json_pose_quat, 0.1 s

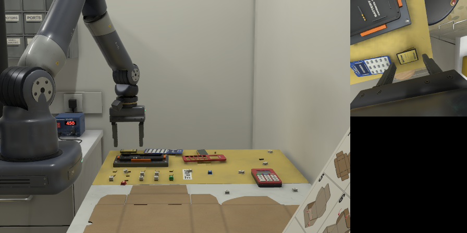R 285 327 37, 1 0 -100, -100 0 -1, 71. Base. Camera 434 -1257 393, 0 99 -17, 100 0 -1
{"arm": {"position": [0.285, 0.327, 0.037], "rotation": [0.004, -0.706, 0.708, -0.002], "gripper": 0.071}, "base": [0.000, 0.000, 0.000]}

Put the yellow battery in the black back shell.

{"arm": {"position": [0.285, 0.326, 0.035], "gripper": 0.060}}
